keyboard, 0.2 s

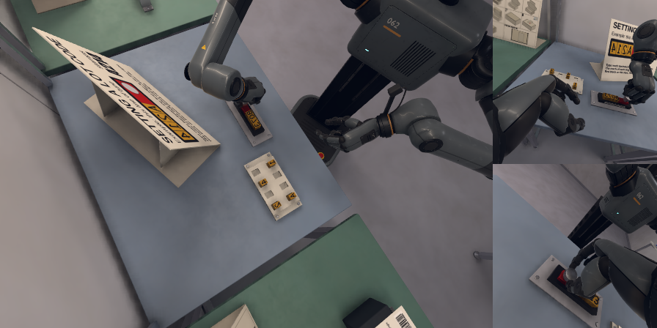R 70 654 403, -1 100 0, 81 1 59, 11, tips 16 28 123, 25 65 125, 6 45 63, -14 43 56. L 301 594 289, -52 68 51, 59 -15 80, 17, tips 16 -23 123, 26 -70 125, 6 -44 75, -13 -40 66. Base. Camera 715, 11 95 28, 99 -11 0

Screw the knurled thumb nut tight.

R> a1 f1 e17 x11 thumb -6 -13 3 index 1 14 5 middle 0 -1 1 ring 0 -2 1
